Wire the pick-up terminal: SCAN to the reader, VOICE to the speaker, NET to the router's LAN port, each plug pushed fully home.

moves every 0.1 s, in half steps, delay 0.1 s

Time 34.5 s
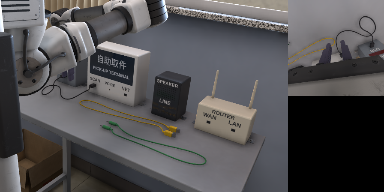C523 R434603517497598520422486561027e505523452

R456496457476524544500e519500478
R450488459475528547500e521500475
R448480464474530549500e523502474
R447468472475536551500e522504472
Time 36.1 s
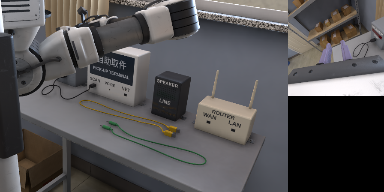C523 R425566526421530554562536570027e522524423

R618504551455574545500
R625520537451574542500
R626534521449572541500e512502455
R623550503448568540500e512502455
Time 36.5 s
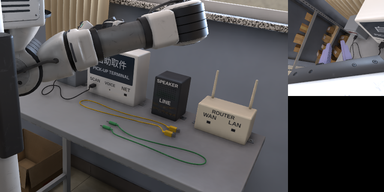C523 R449568535447531579567572517027e525524414

R616562484447564538500e510504456
R606568467447562538500e508502456
R592572451444558537500e507502457
R579572437445554534500e504500461
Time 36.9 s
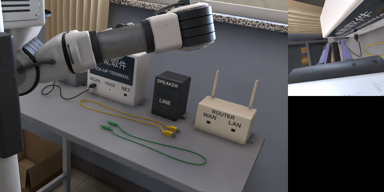C523 R472580531473550582539584462027e527525404

R563570427445550534500e504500461
R549566420446546531500e503498463
R536560415448540531500e502498466
R521552413452534529500e502500466
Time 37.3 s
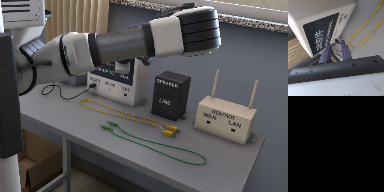C523 R484594516483573566501567426027e527525397

R511542414454532530500e499496470
R501534416456528529500
R494526421459524526500
R491520427464520523500
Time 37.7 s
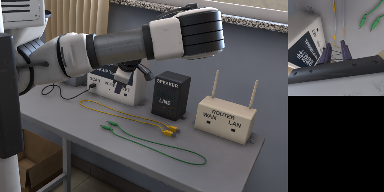C523 R485602498477586545472538412027e527525390

R488514435468516521500e500500480
R487508442472514520500e499498483
R486504451474512516500e500498485
R488502459480510514500e499502487
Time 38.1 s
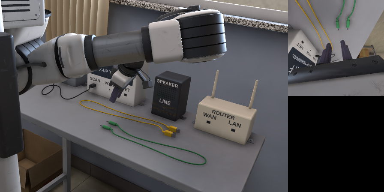C523 R482605486468590529458514411027e527525386

R490500469485506511500e499500489
R492500477489504510500
R493500485492502506500
hold
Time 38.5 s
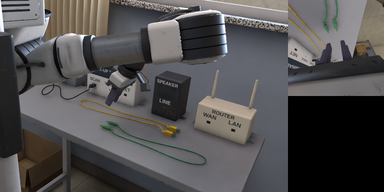C523 R480605480462590521453501412027e527525384

hold
R500512500500500500492
R500528500
R500552500e506522513
